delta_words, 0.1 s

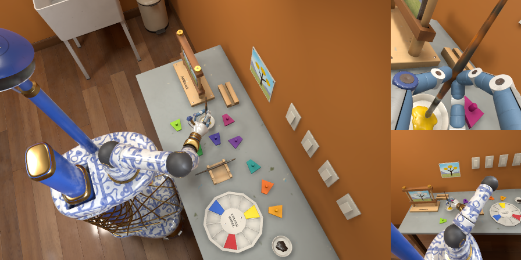R -54 1371 746, 35 15 93, 94 1 -35, 4, tips 0 -14 145, 5 6 142, -5 6 142. Base. Camera 2285, -7 90 43, 100 8 0

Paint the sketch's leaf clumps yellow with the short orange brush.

R up 21 open 2t500519489i483487486m517487486
